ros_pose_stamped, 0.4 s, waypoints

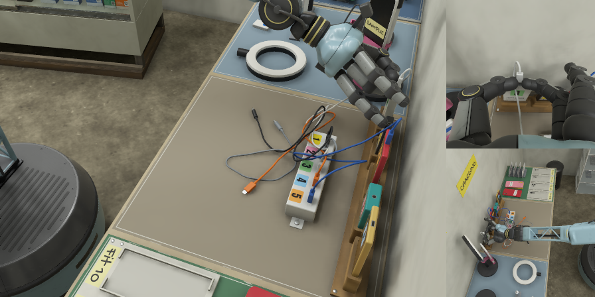R 1108 188 144, 92 -12 -38, -7 -99 12, 5, tips 0 -17 159, 30 94 176, 0 12 161, -30 95 176. Camera 1022 -598 721, -23 64 -73, 94 33 -1
pose: {position: {x: 1.1079, y: 0.1875, z: 0.1435}, orientation: {x: 0.830, y: 0.002, z: 0.553, w: 0.071}}
gripper: {position: 0.0048}
thumb: {thumb_x: 0.0000, thumb_y: -0.0165, thumb_z: 0.1591}
index: {index_x: 0.0303, index_y: 0.0943, index_z: 0.1763}
middle: {middle_x: 0.0000, middle_y: 0.0116, middle_z: 0.1606}
ring: {ring_x: -0.0303, ring_y: 0.0945, ring_z: 0.1764}

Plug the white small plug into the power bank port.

pose: {position: {x: 1.1076, y: 0.1852, z: 0.1318}, orientation: {x: 0.832, y: 0.002, z: 0.550, w: 0.072}}
gripper: {position: 0.0000}
thumb: {thumb_x: 0.0000, thumb_y: 0.0057, thumb_z: 0.1429}
index: {index_x: 0.0303, index_y: 0.0948, index_z: 0.1763}
middle: {middle_x: 0.0000, middle_y: -0.0221, middle_z: 0.1343}
